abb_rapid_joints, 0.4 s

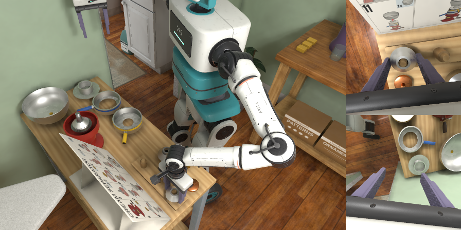R joints 136 56 -121 105 -64 93 133, 420 -300 370, 0 0 -100, 100 -2 0, 90. L joints 18 80 -49 117 -113 68 -122, 315 394 41, 0 0 -100, 37 -93 0, 67. Torso joints 393. Base. Camera 512 805 1001, -27 -61 -74, -93 37 3
T_ROB_R: MoveAbsJ [136.4,55.8,-121.3,104.7,-64.3,92.7,133.4], vmax, fine, tool0;
T_ROB_R: g_MoveTo 89.9;
T_ROB_L: MoveAbsJ [18.3,80.5,-48.8,116.8,-113.2,68.2,-121.6], vmax, fine, tool0;
T_ROB_L: g_MoveTo 66.9;
Set_torso [393.0];
Set_base [0.0,0.0,0.0];

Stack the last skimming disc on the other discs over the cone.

T_ROB_L: MoveAbsJ [23.2,82.6,-44.6,122.1,-107.5,76.1,-120.0], vmax, fine, tool0;
T_ROB_L: g_MoveTo 56.9;
